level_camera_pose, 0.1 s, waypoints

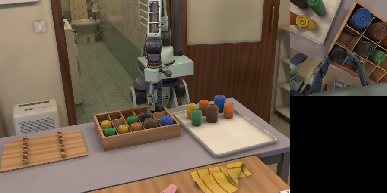R 15 709 1600, 0 100 1, -48 0 -88, 68. Base. Camera 801, -2 39 92, 100 5 0
R504677650500600501452500412068 B500500500

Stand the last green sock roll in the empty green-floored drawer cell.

R505673650501600500452500412063
